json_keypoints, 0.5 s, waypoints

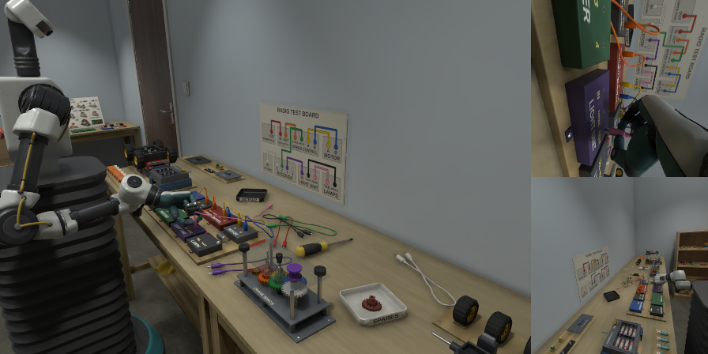R 343 -398 59, 27 -76 -59, 95 29 7, 1, tips 17 35 106, 19 57 108, 6 46 62, -10 43 56, -22 42 51. Base. Camera -50 -1358 533, 54 79 -31, 82 -57 -3
{"arm": {"points": [310.1, -306.5, 129.5, 333.0, -400.8, 58.3, 352.7, -394.8, 59.7], "thumb": [16.7, 35.4, 105.8], "index": [18.5, 56.5, 107.7], "middle": [6.4, 45.7, 62.1], "ring": [-10.1, 43.2, 55.7], "little": [-22.2, 42.4, 50.6]}, "base": [0.0, 0.0, 0.000]}

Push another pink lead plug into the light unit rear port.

{"arm": {"points": [309.4, -304.1, 128.4, 332.8, -398.7, 57.6, 352.2, -392.8, 59.0], "thumb": [20.7, 57.9, 90.3], "index": [23.5, 35.0, 90.1], "middle": [6.4, 45.7, 62.3], "ring": [-10.2, 43.5, 55.6], "little": [-21.7, 42.4, 50.8]}}
